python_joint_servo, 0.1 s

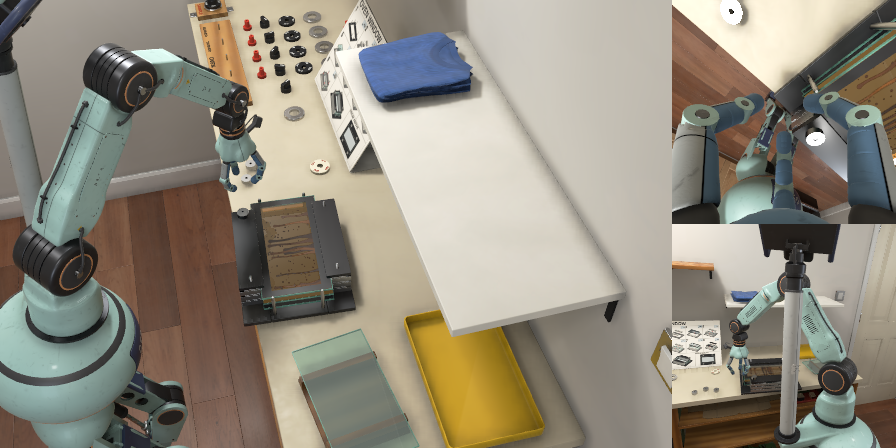R joints -40 27 103 -7 43 120, 370 316 128, 1 1 -100, 24 -97 -1, 46, tips 0 -31 147, 26 15 146, -27 16 147. Torso joints 284. Base. Camera 296 -1136 1491, 14 67 -73, 97 -24 -3
arm.servo_j([-0.692, 0.476, 1.806, -0.118, 0.751, 2.096])
arm.gripper.move(0.046)
arm.move_thumb(0.000, -0.031, 0.147)
arm.move_index(0.026, 0.015, 0.146)
arm.move_middle(-0.027, 0.016, 0.147)
torso.move(0.284)
base.move(0.000, 0.000, 0.000)

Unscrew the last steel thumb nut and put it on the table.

arm.servo_j([-0.639, 0.422, 1.900, -0.118, 0.718, 2.483])
